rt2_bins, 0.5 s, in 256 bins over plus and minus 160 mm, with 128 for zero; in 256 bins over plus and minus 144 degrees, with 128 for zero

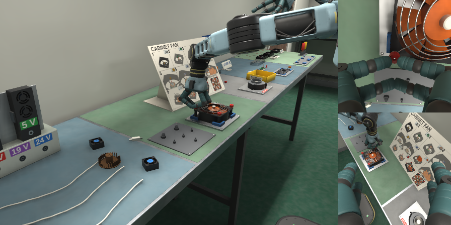R 432 -146 387, 50 63 -60, 82 -56 9, 112, tips 19 -66 131, 19 66 131, -19 66 131, -19 -66 131. L 539 235 51, -1 13 -99, -100 -10 -1, 6, tips 19 11 109, 19 -11 109, -19 -5 107, -19 5 107. Base. Camera 25 1089 462, 55 -74 -39, -80 -60 0

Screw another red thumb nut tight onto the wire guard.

0 128 128 128 128 128 128 0 128 128 128 128 128 128 128 128 128 128 128 128 129 128 128 128 128 126 255 128 130 129 128 125 131 128 127 130 128 130 130 128 128 128
